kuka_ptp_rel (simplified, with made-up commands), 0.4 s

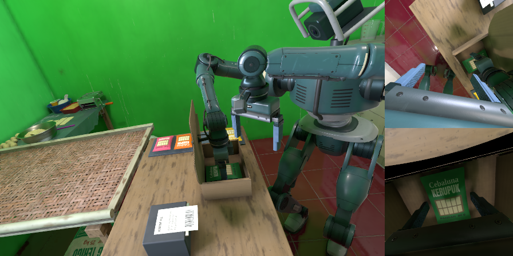R joints -63 147 49 98 111 -64 96, 476 -187 21, -1 0 -100, -70 -72 1, 99. L joints 116 2 -96 64 -64 97 -118, 487 -32 219, 0 0 -100, 0 -100 0, 110. Torso joints 253. Base. Camera 892 239 531, -53 -71 -46, -73 66 -18

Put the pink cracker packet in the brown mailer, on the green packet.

R: PTP_REL {A1 7.60, A2 -1.57, A3 2.65, A4 0.67, A5 5.44, A6 -7.56, A7 -2.99}
L: PTP_REL {A1 0.01, A2 -0.04, A3 0.00, A4 -0.06, A5 0.01, A6 0.02, A7 -0.01}
